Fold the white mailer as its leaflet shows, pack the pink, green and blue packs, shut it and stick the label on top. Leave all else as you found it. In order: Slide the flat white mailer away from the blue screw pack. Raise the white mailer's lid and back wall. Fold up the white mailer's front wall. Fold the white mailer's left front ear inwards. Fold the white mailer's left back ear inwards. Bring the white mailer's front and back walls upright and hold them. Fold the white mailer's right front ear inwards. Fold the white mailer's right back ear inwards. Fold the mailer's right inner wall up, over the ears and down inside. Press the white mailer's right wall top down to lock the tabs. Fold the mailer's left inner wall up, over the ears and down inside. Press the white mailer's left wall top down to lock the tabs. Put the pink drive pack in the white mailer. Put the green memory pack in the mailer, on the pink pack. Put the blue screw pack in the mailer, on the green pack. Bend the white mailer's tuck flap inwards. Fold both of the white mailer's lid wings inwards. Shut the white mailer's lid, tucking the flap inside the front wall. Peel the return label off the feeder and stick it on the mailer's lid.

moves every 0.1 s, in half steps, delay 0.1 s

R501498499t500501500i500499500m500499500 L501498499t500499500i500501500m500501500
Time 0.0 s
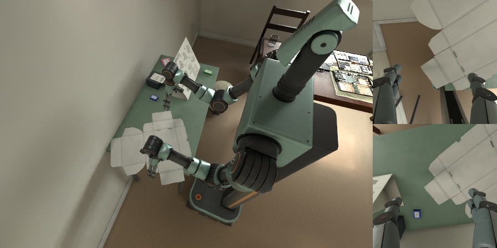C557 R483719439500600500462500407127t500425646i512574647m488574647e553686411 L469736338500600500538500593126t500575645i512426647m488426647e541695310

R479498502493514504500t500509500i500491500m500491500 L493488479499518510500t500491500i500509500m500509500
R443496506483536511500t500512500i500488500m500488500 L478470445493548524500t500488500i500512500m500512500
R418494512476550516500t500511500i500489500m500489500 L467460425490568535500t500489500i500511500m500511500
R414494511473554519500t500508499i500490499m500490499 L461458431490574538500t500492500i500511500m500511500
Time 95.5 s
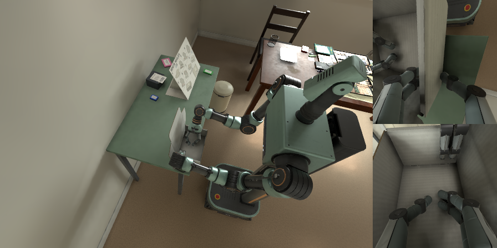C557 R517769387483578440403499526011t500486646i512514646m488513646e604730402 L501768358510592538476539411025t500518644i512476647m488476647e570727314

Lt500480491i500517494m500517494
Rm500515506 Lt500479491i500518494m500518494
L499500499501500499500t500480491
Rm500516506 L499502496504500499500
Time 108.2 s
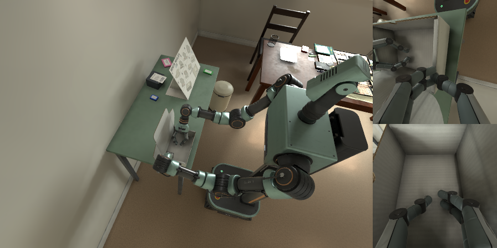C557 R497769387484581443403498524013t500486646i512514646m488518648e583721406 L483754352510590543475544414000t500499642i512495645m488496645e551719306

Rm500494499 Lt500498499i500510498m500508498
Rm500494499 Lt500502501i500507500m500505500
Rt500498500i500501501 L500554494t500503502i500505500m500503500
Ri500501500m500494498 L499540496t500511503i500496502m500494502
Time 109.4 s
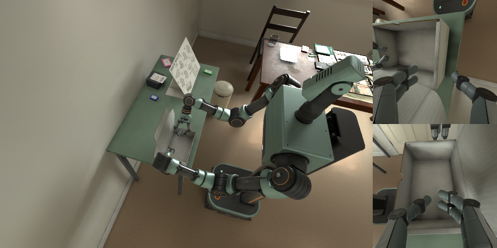C557 R501751397484581444404500527013t500484646i512514646m488513646e586723410 L483750351508591541474542413066t500542646i512460647m488459646e551719307

R532442556m500501500 L503472500500500520500
R523466534 L504480499500500514500
R510488510
R501498499
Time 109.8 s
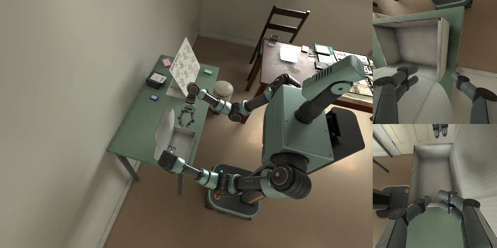C557 R506741407484581443404500527013t500484646i512515646m488514646e587723420 L483745351498591541470539413066t500542646i512459647m488459646e555722308

hold
hold
hold
hold
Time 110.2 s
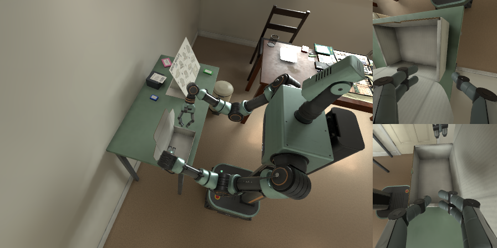C557 R505741406484581443404500527014t500484646i512515646m488514646e587723420 L483745351499591541470539413066t500542646i512459647m488459646e555722308

hold
L503500500
hold
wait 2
R519498524514500506500t500492500i500509500m500509500 L515494481499500504500
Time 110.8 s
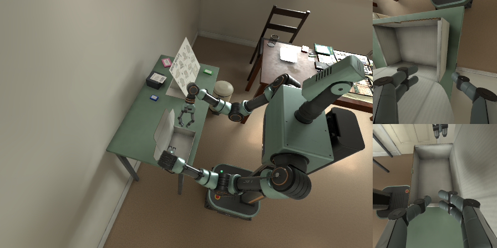C557 R505742406484581443404500527014t500484646i512515646m488514646e587723420 L483745351499591541470539413066t500542646i512459647m488459646e555722308

R536496549530502510500t500483500i500517500m500517500 L527490464497500511500
R549494568543502514500t500476500i500524500m500524500 L535490456496500513500
R554494576547502515500t500473500i500527500m500527500 L534490457496500513500
R557496582551502517500t500476500i500525500m500525500 L534490457497500511500
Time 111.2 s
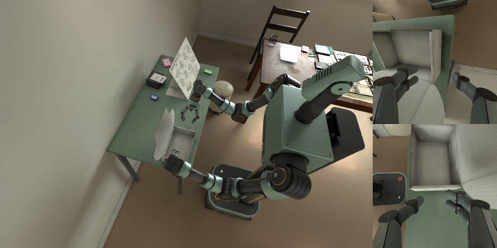C557 R513741418477590464405486526051t500465646i512533647m488533647e593725421 L488743344492592539467535412066t500542646i512459647m488459646e561725304

R556496583551502517500 L529492459497500511500
R556496580548502514500 L529492459497500511500
R557496582547502512500 L531492457496500513500
R556498583541502507500 L532490456496500513500
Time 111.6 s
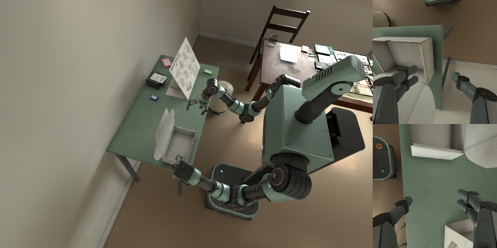C557 R524741436466594498408467519090t500446646i512553647m488553647e607730424 L494742335483591537465530411066t500542646i512459647m488459646e568729294

R556498586535502501500 L532490456496500513500
R554496584530502496500 L531490457497500511500
R554496584528502491500 L531492457497500511500
R554498584527504490500 L531492457496500513500
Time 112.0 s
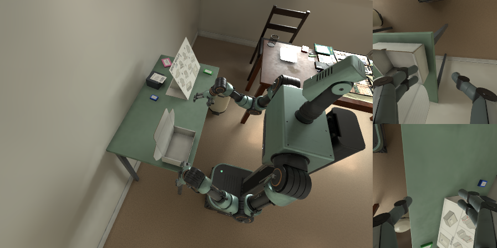C557 R536740455466592522408463511091t500446646i512554647m488553647e622729437 L500740326475590535462524411066t500542646i512459647m488459646e576730281

R554498584525504491500 L531492457496500513500
R556496586525502491500 L532490456496500513500
R553496580523502491500 L531490460497500511500
R531498548514502494500 L520494477
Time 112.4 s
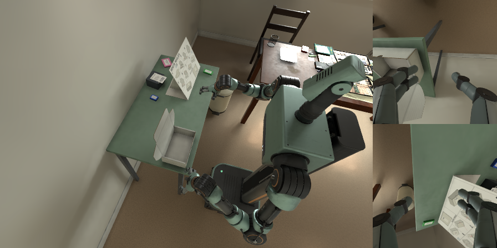C557 R548740474473588539406468506091t500446646i512554647m488553647e636717458 L507738317466589532460517410066t500542646i512459647m488459646e583725261

R511498517 L507498490
L500500497500500500500
hold
hold
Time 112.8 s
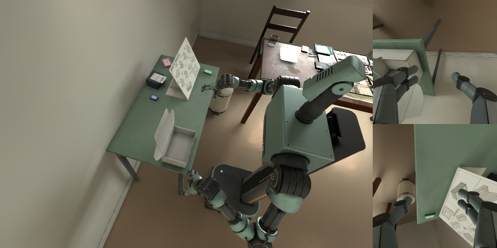C557 R550740478475587543405469506091t500446646i512554647m488553647e641710464 L508738315465588532460517410066t500542646i512459647m488459646e585721252

hold
R504498499
R504498499 L503498497
hold
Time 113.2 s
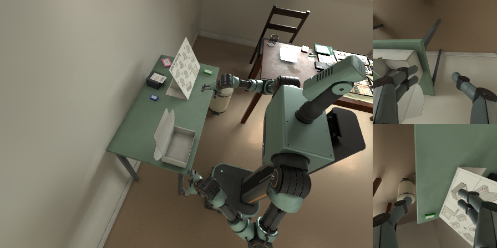C557 R550740478475587543405469506091t500446646i512554647m488553647e641710464 L508738315465588532460517410066t500542646i512459647m488459646e585721252

L501498499
hold
hold
R503496500 L501496499
R501488499e500490500 L501488499e500490500
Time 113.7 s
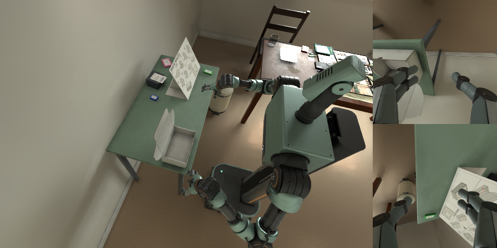C557 R550739478475587543405469506091t500446646i512554647m488553647e641710464 L508738315465588532460517410066t500542646i512459647m488459646e585720252

R501476499e500478497 L503476500e500476500
R501464499e500466497 L503464500e501464501
R503456500e500458500 L503456500e500458500
R503448500e497452506 L501448499e494454497
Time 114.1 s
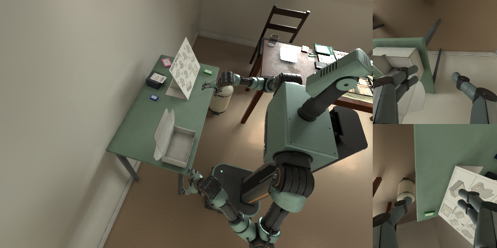C557 R550734478475587543405469506091t500446646i512554647m488553647e641705465 L508732315465588532460517410066t500542646i512459647m488459646e585716251

R501444499e497450509 L501444499e490454496
R501452499e499456504 L501452499e496458499
R500456500e500458500 L501456499e500458500
R503456500e500458497 L501458499e500458500
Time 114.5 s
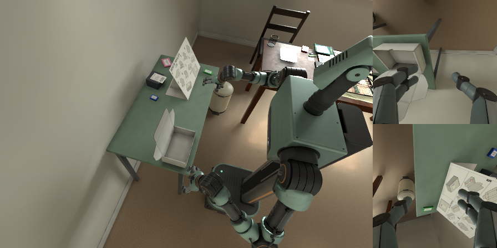C557 R550723478475587543405469506091t500446646i512554647m488553647e641695466 L508721315465588532460517410066t500542646i512459647m488459646e584706251

R503458500e500460497 L503458500e501458501
R501458499e500460497 L503460500e501460501
R501456499e499458499 L501456499e500458500
R501456499e500458500 L501456499e500458500
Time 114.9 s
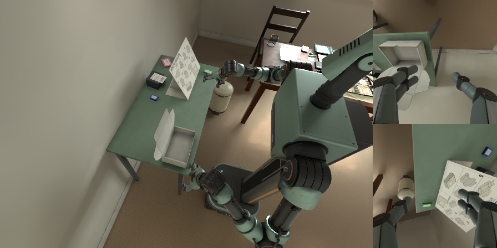C557 R550714478475587543405469506091t500446646i512554647m488553647e641686466 L508712315465588532460517410066t500542646i512459647m488459646e584697251

R503458500e500460500 L501458499e500458500
R503456500e501460499 L501458499e501458501
R503458500e500460497 L501458499e501458501
R501454499e500458500 L503454500e500456500
